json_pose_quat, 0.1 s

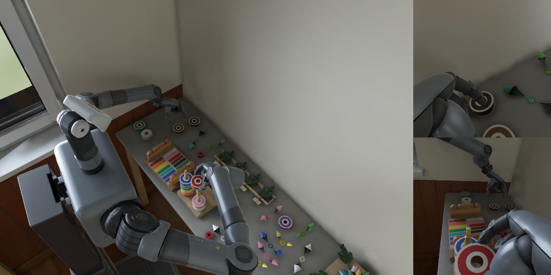R 402 22 237, -46 16 -88, 34 94 -1, 35, tips 16 11 124, 26 78 125, 6 45 63, -14 43 56. L 519 505 86, 0 -36 -93, -100 0 0, 48, tips 16 -2 124, 28 -90 125, 6 -44 75, -13 -40 66. Camera 67 -662 1479, 30 55 -78, 88 -48 -1
{"right": {"position": [0.402, 0.022, 0.237], "rotation": [0.246, -0.168, -0.954, -0.039], "gripper": 0.035, "thumb": [0.016, 0.011, 0.124], "index": [0.026, 0.078, 0.125], "middle": [0.006, 0.045, 0.063], "ring": [-0.014, 0.043, 0.056]}, "left": {"position": [0.519, 0.505, 0.086], "rotation": [0.127, 0.697, -0.694, 0.130], "gripper": 0.048, "thumb": [0.016, -0.002, 0.124], "index": [0.028, -0.090, 0.125], "middle": [0.006, -0.044, 0.075], "ring": [-0.013, -0.040, 0.066]}}

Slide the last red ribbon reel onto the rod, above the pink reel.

{"right": {"position": [0.401, 0.022, 0.220], "rotation": [0.246, -0.169, -0.954, -0.035], "gripper": 0.019, "thumb": [0.019, 0.031, 0.121], "index": [0.024, 0.058, 0.121], "ring": [-0.013, 0.043, 0.056]}, "left": {"position": [0.519, 0.504, 0.086], "thumb": [0.017, -0.002, 0.124], "middle": [0.006, -0.044, 0.074]}}
